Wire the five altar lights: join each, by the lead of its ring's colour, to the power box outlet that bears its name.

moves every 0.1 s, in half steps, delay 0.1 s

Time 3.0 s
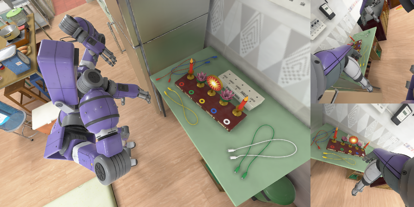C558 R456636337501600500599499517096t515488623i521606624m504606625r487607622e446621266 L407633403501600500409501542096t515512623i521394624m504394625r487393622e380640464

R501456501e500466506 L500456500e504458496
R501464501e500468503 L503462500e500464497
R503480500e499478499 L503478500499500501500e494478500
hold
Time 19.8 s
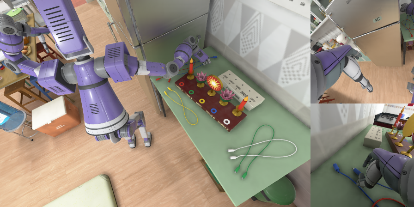C558 R569726467535591520549500413013t517527606i517566608m506544574r490540567e496682417 L325623442500600500449500414096t515512623i521394624m504394625r487393622e262630421

R517536508499498501500
R506536503
R501526501500500500500
R500514500
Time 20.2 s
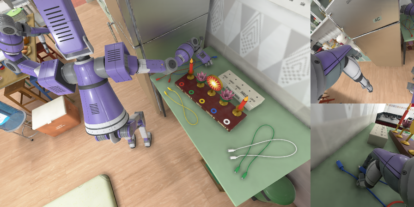C558 R572732469534592519550500413013t517527606i517566607m506544574r490540567e494681424 L325623442500600500449500414096t515512623i521394624m504394625r487393622e262630421

hold
R500512500
hold
R500508500t500499502
R500494500i499500501
R500476500e511490488
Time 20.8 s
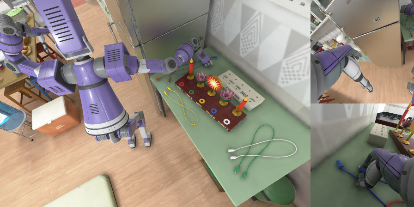C558 R572732469534592520550500413012t517528606i518566607m506544574r490540567e494681425 L325623442500600500449500414096t515512623i521394624m504394625r487393622e262630421

R500460500
R499458499t500500499
R499476499
R500492500i500500499
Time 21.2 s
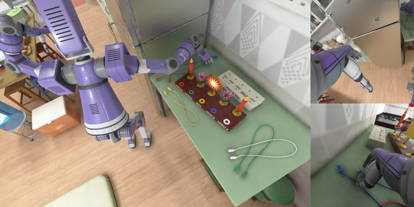C558 R572726469534592520550500413013t517527607i517567608m506544574r490540567e496679422 L325623442500600500449500414096t515512623i521394624m504394625r487393622e262630421

hold
hold
R497516500
R496534502
R496540502
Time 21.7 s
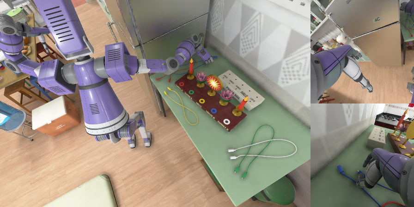C558 R572726469534592519550500413013t517527606i517567607m506544574r490540567e496679422 L325623442500600500449500414096t515512623i521394624m504394625r487393622e262630421

R499534501
R500518500
hold
hold
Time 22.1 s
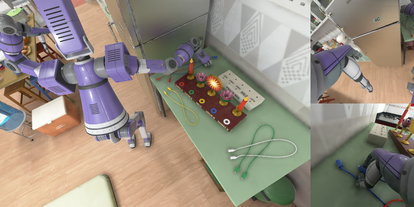C558 R571732469534592519550500413013t517527606i517567607m506544574r490540567e495681424 L325623442500600500449500414096t515512623i521394624m504394625r487393622e262630421

Rt500500501
Rt500502501i500498501
Rt500505501i501496501
Ri501495500
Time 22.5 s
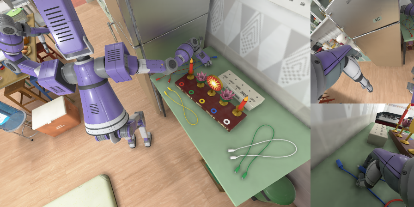C558 R571732469534592520550500413013t518527606i517567607m506544574r490540567e495681424 L325623442500600500449500414096t515512623i521394624m504394625r487393622e262630421

Rt500504500i501495500
Ri500495500
Ri500495500
Rt499502500i500495500
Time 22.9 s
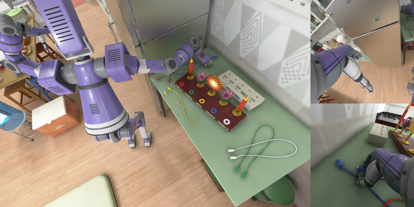C558 R571732469534592520550500413006t518531607i518561608m506544574r490540567e495681424 L325623442500600500449500414096t515512623i521394624m504394625r487393622e262630421

Rt500501499i501497499r500500499
Rt501508496i502492496m500500498r500500497
Rt501514493i503486492m500500497
Rt501516492i502485491m500500497r500500497
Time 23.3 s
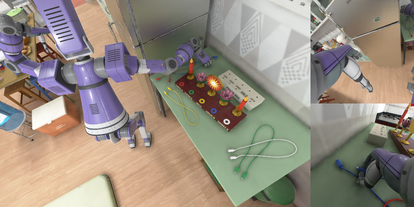C558 R571732469534592519550500413004t518532606i519558608m506544574r490540566e495681424 L325623442500600500449500414096t515512623i521394624m504394625r487393622e262630421

Rt501511495i502489494m500500497r500500497
Rt501512495i502489494m500500497
Rt501507497i500492496m500500497r500500497
R500502500t501509496i500491495m500500497r500500497
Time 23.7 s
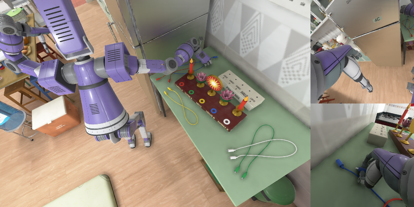C558 R571732469534592519550500413001t517534605i520557608m506544570r490540562e494681424 L325623442500600500449500414096t515512623i521394624m504394625r487393622e262630421

Rt502510495i502489494m500500497
Rt502512494i503488493m500500497r500501497
R500496500t502514493i503486492m500500497
R501472499t502515492i503485491r500501498
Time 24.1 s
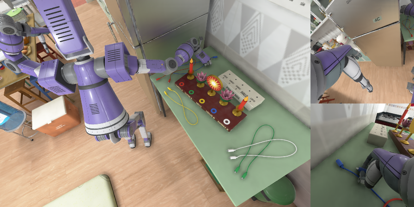C558 R571732469534592519550500413001t517534606i518557608m506544566r490541558e495681424 L325623442500600500449500414096t515512623i521394624m504394625r487393622e262630421

R507440498t502512494i503487493m500501498r500501499
R518412498t502508497i502492496r500501499
R527398497t502506497r500501499
R534392493m500501499r500501499
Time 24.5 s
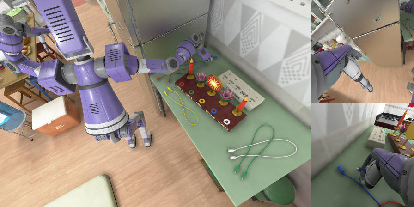C558 R573721469534592519550500413001t516534606i518557608m506544563r490542556e497677422 L325623442500600500449500414096t515512623i521394624m504394625r487393622e262630421

R537394480i501492496
R536404457
R534416436
R529430421
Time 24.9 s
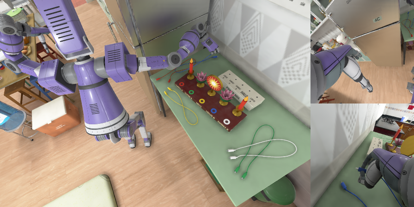C558 R580700464534592519550500413002t517534606i520557608m506545562r490543556e502667421 L325623442500600500449500414096t515512623i521394624m504394625r487393622e262630421

R526438410
R524446405497498497500t502508496i501491495
R520456407491496495500t501510495i501490494
R514460407483492489500t502511494i502488493
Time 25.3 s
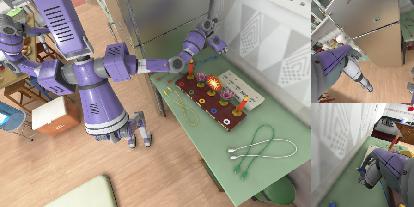C558 R586686447534592520551500414002t517534606i519557608m506545562r490543556e505666409 L325623442500600500449500414096t515512623i521394624m504394625r487393622e262630421

R507464415474488487500t502513493i502487492
R503468419470484486500t502514492i502485491e489524441
R499470426470482486500t502515492i501485490e487522440
R495474431470482486500t503515492e484522440
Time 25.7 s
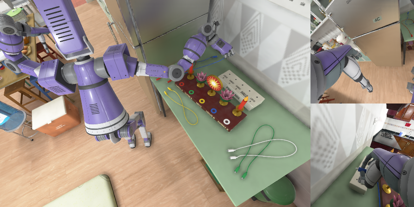C558 R588678428540591508557482420002t517534606i520557608m506545562r490543555e503671398 L325623442500600500449500414096t515512623i521394624m504394625r487393622e262630421

R490478434470482489500
R487478437468482490500
R486480441467482492500
R483484444467480494500
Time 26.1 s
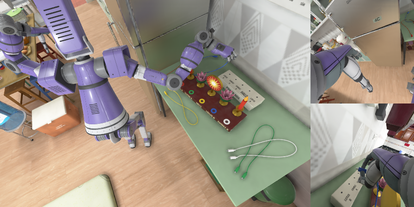C558 R586672413548588494565460435001t517534606i520556608m506545562r490543556e499676385 L325623442500600500449500414096t515512623i521394624m504394625r487393622e262630421

R482486446467480494500t503513493i502487492
R480484444467480494500t502512494i501488493e470504432
R481486447467480497500
R479488449466480499500t502508496i501492495
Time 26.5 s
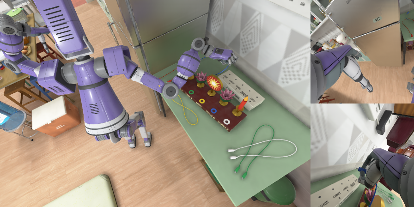C558 R583669401554582481571444456002t517534606i519557608m506545562r490543555e493678372 L325623442500600500449500414096t515512623i521394624m504394625r487393622e262630421

R478490450467480500500t502507497
R476492449466480502500t503507497i496493496
R477496452466480502500
R477500452468482503500e455484437
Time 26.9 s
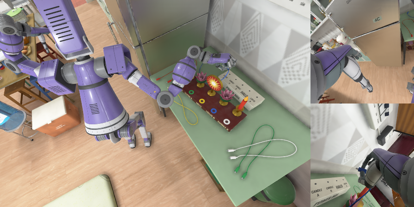C558 R579666391557577471575437479002t517534606i520557608m506545562r490543555e486678359 L325623442500600500449500414096t515512623i521394624m504394625r487393622e262630421

R475504453466482504500e452480437
R474508455466482504500e449478440
R471512455466482507500
R470516456466482507500
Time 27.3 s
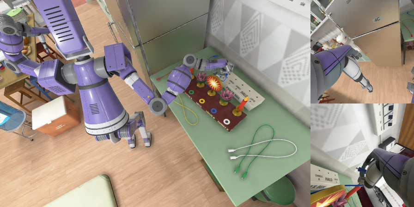C558 R573666380560569459577437508002t518534607i518557608m506545562r490543555e476674346 L325623442500600500449500414096t515512623i521394624m504394625r487393622e262630421

R470520459465482509500
R470526462466482510500
R469530463466484510500
R467534468466484510500
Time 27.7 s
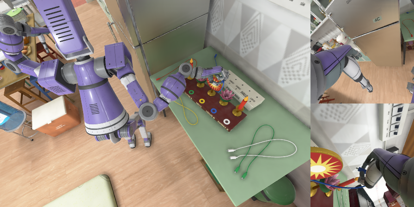C558 R567670371562561451578447533002t518534607i518557608m506545562r490543556e464668336 L325623442500600500449500414096t515512623i521394624m504394625r487393622e262630421

R467538468465484512500
R472542469468486511500
R474548469467486513500
R477554471467486513500
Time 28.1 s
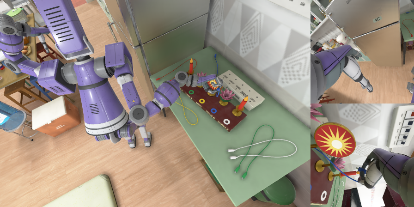C558 R560677364564553444577464553002t518534607i518557608m506545562r490543555e454663329 L325623442500600500449500414096t515512623i521394624m504394625r487393622e262630421

R483558474467488513500e478480488
R495568479467488513500e496488496
R508574485469488513500t501508496e514500505
R517580494476492511500i501493496e520520510
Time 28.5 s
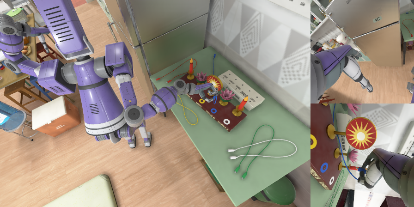C558 R557687358565545438574483565002t518534607i518557608m506545562r490543555e449659327 L325623442500600500449500414096t515512623i521394624m504394625r487393622e262630421

R520578496485496508500e522538517
R516568501e514544518
R507554501497498500500e503538514
R501528501
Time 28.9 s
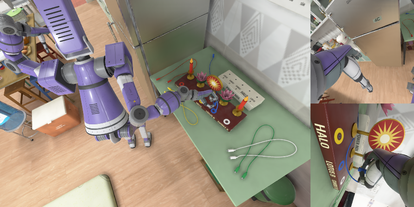C558 R561705357565539435571498570002t517534606i518557608m506545562r490543555e453666330 L325623442500600500449500414096t515512623i521394624m504394625r487393622e262630421

hold
R500500500
hold
R499504499
R496512496500500503500
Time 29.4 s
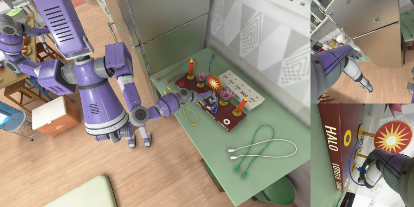C558 R561708357566539435571498571002t517534606i518557608m506545562r490543555e453669331 L325623442500600500449500414096t515512623i521394624m504394625r487393622e262630421

R491520495
R487526499499500501500
R486528503
R493524502
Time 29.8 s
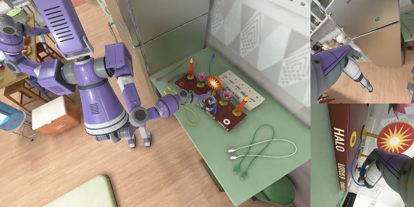C558 R559712356565539435571499571002t517534606i518557608m506545562r490543555e451670331 L325623442500600500449500414096t515512623i521394624m504394625r487393622e262630421

R503520500
R514510497
R522504493
R531502487i502491496
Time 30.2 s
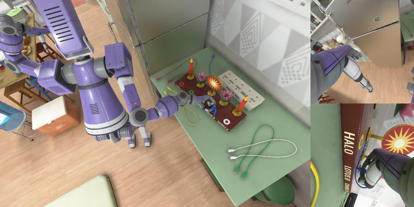C558 R560716356565539435571500571002t517534606i518557608m506545562r490543555e451674333 L325623442500600500449500414096t515512623i521394624m504394625r487393622e262630421

R533502487i502492496
R532500489t502509495i502491495
R527500492t502511494i501490494
R515500495t503512493i501488493
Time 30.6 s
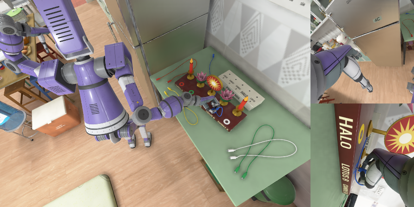C558 R566716354565539435571500571002t516534606i520556608m506545562r490543555e455673334 L325623442500600500449500414096t515512623i521394624m504394625r487393622e262630421

R501500499t503510495i502490495
R489498503t503507497i501493496
R478496507t502508496i497492495
R473488508t503509496i499491495
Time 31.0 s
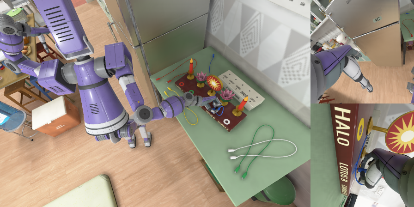C558 R567716354565539435571500571002t516534606i521557608m506545562r490543555e456673334 L325623442500600500449500414096t515512623i521394624m504394625r487393622e262630421

R478480510t502507496i500492496
R487476505
R496474502
R500476500t501507497
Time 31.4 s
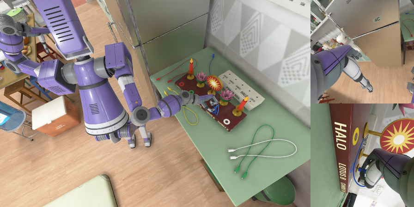C558 R562712355565539435571500571002t517534606i518557608m506545562r490543555e453671332 L325623442500600500449500414096t515512623i521394624m504394625r487393622e262630421

R501480499
hold
hold
hold
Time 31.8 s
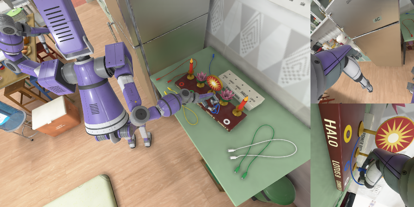C558 R562708355565539435571500571002t517534606i518557608m506545562r490543555e454667331 L325623442500600500449500414096t515512623i521394624m504394625r487393622e262630421

R493504502499500501500
R486510501497500503500
R486518501
R490522502
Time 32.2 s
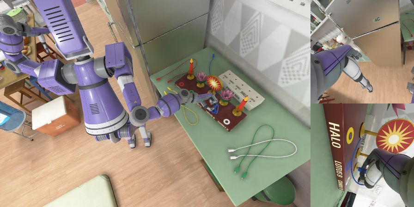C558 R561710355565539435571501571002t517534606i518557608m506545562r490543555e453668331 L325623442500600500449500414096t515512623i521394624m504394625r487393622e262630421

R496524502
R503520500
R508512497
R511504494
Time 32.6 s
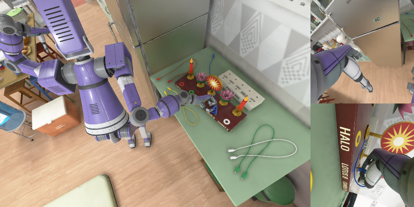C558 R560714355565539435571501571002t517534606i518557608m506545562r490543555e452671332 L325623442500600500449500414096t515512623i521394624m504394625r487393622e262630421

hold
R503500500
hold
hold
R492500503
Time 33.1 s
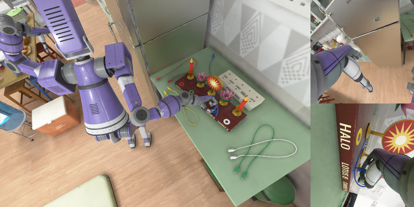C558 R562714354565539435571501571002t517534606i518557608m506545562r490543555e453671332 L325623442500600500449500414096t515512623i521394624m504394625r487393622e262630421

R485500508
R486504506
R496508502
R507506495
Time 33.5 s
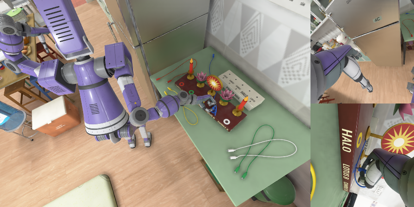C558 R559715356565539435571501571002t517534606i518557608m506545562r490543555e451672332 L325623442500600500449500414096t515512623i521394624m504394625r487393622e262630421

R518502492
R524500489
R525500488
R524500489
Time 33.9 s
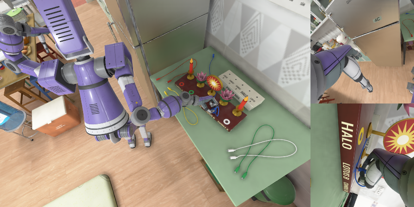C558 R563715354565539435571501571002t517534606i518557608m506545562r490543555e453672333 L325623442500600500449500414096t515512623i521394624m504394625r487393622e262630421

R522502490t501508496i502491495
R514500494t501507497i502492496
R504498498t500507497
R490498505e498492496
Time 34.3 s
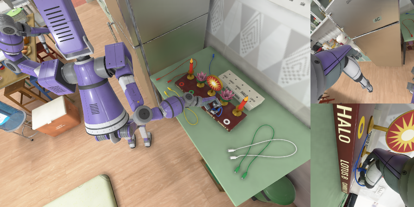C558 R567715352565539435571501571002t517534606i519557608m506545562r490543555e456672333 L325623442500600500449500414096t515512623i521394624m504394625r487393622e262630421

R481498509e491494495
R476496511
R478496510
R485498505
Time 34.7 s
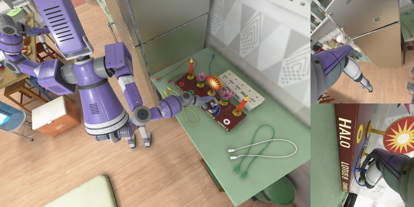C558 R563715354565539435571501571002t516534606i520557608m506545562r490543555e454671333 L325623442500600500449500414096t515512623i521394624m504394625r487393622e262630421

hold
hold
hold
R500500503504500496500
R500502503509500490500
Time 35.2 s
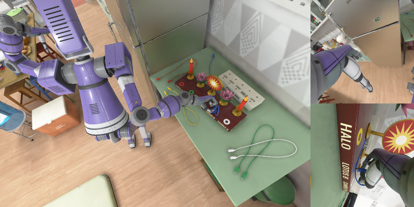C558 R562715354565539435571501571002t516534606i520557608m506545562r490543555e453671332 L325623442500600500449500414096t515512623i521394624m504394625r487393622e262630421

R499504501
R499506499
R500506500t502507497
R500506500
